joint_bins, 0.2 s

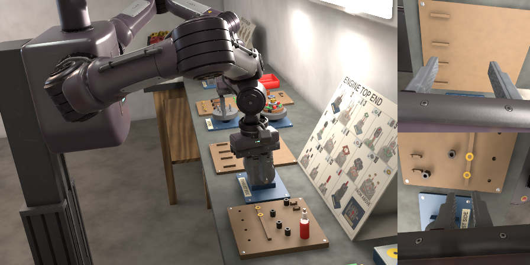R joints 111 31 -119 110 -68 11 64, 443 -123 92, 0 0 -100, -98 -20 0, 21. L joints 125 49 -131 112 -70 15 58, 454 254 129, 0 0 -100, 100 1 0, 69. Torso joints 753. Base. Camera 278 -1108 630, 3 93 -38, 99 -8 -11

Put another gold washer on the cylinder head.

114 133 124 127 134 114 151 49 128 128 128 128 128 128 128 161 128 128 128 128
